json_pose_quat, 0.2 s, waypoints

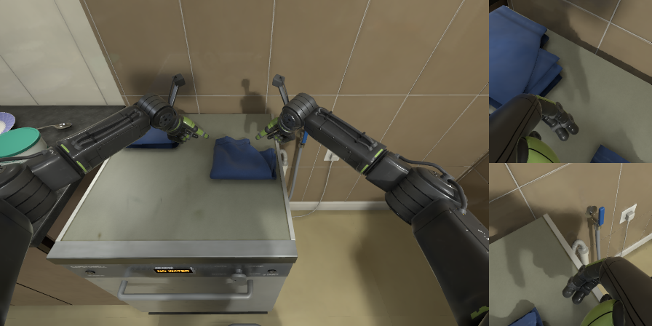R 677 -68 68, 22 65 -73, 65 -65 -38, 43, tips 15 18 124, 23 76 125, 6 76 125, -10 41 66, -21 39 59. L 678 148 71, 24 -65 -72, -65 -66 37, 44, tips 15 -17 124, 24 -76 125, 7 -76 125, -10 -40 66, -21 -39 59. Base. Head 0 46. Camera 106 1 529, 69 0 -72, 0 -100 0
{"right": {"position": [0.677, -0.068, 0.068], "rotation": [0.291, -0.881, -0.297, -0.225], "gripper": 0.043, "thumb": [0.015, 0.018, 0.124], "index": [0.023, 0.076, 0.125], "middle": [0.006, 0.076, 0.125], "ring": [-0.010, 0.041, 0.066], "little": [-0.021, 0.039, 0.059]}, "left": {"position": [0.678, 0.148, 0.071], "rotation": [0.290, 0.881, -0.294, 0.232], "gripper": 0.044, "thumb": [0.015, -0.017, 0.124], "index": [0.024, -0.076, 0.125], "middle": [0.007, -0.076, 0.125], "ring": [-0.010, -0.040, 0.066], "little": [-0.021, -0.039, 0.059]}, "base": [0.000, 0.000, 0.000], "head": [0.000, 0.801]}

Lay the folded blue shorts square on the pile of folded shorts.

{"right": {"position": [0.665, -0.075, 0.081], "rotation": [0.263, -0.870, -0.354, -0.222]}, "left": {"position": [0.665, 0.145, 0.084], "rotation": [0.266, 0.868, -0.351, 0.232], "ring": [-0.010, -0.040, 0.065], "little": [-0.021, -0.039, 0.058]}, "base": [0.000, 0.001, 0.000], "head": [-0.002, 0.805]}
